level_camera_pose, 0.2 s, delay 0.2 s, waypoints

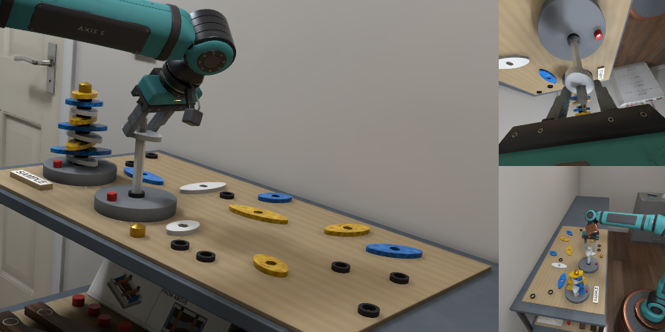R -167 254 1272, -48 77 43, -67 0 -74, 45. Base. Camera 417, 3 23 97, 99 -11 0
R458564568452577543433500426045 B500500500

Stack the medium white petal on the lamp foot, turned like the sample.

R458585568452577543433500426034
